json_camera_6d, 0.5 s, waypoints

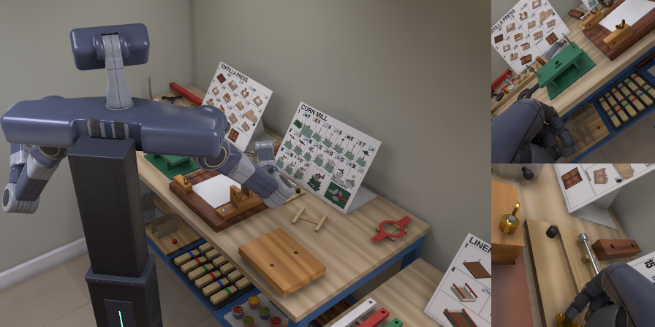R 58 59 2014, -1 83 55, 5 -55 83, 4, tips 15 32 124, 16 58 125, 6 44 73, -10 40 64, -21 39 58. L -645 -29 1804, -1 84 54, -79 33 -52, 9, tips 18 -30 107, 18 -64 108, 7 -44 74, -10 -40 66, -21 -39 60. Base. Camera 1172, 1 -84 -54
{"right": {"position": [0.058, 0.059, 2.014], "rotation": [-0.999, -0.034, 0.040, 0.052, -0.551, 0.833], "gripper": 0.004, "thumb": [0.015, 0.032, 0.124], "index": [0.016, 0.058, 0.125], "middle": [0.006, 0.044, 0.073], "ring": [-0.010, 0.040, 0.064], "little": [-0.021, 0.039, 0.058]}, "left": {"position": [-0.645, -0.029, 1.804], "rotation": [0.616, 0.434, -0.658, -0.788, 0.327, -0.522], "gripper": 0.009, "thumb": [0.018, -0.030, 0.107], "index": [0.018, -0.064, 0.108], "middle": [0.007, -0.044, 0.074], "ring": [-0.010, -0.040, 0.066], "little": [-0.021, -0.039, 0.060]}, "base": [0.000, 0.000, 0.000]}

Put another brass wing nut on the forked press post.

{"right": {"position": [0.057, 0.037, 1.964], "rotation": [-1.000, -0.009, 0.001, 0.006, -0.548, 0.836], "gripper": 0.000, "thumb": [0.017, 0.041, 0.123], "index": [0.017, 0.052, 0.124], "middle": [0.006, 0.044, 0.067], "ring": [-0.010, 0.040, 0.059], "little": [-0.020, 0.039, 0.054]}, "left": {"position": [-0.645, -0.029, 1.804], "rotation": [0.616, 0.433, -0.658, -0.788, 0.326, -0.522], "gripper": 0.009, "thumb": [0.018, -0.030, 0.107], "index": [0.018, -0.064, 0.108], "middle": [0.007, -0.044, 0.074], "ring": [-0.010, -0.040, 0.066], "little": [-0.021, -0.039, 0.059]}, "base": [0.000, 0.000, 0.000]}
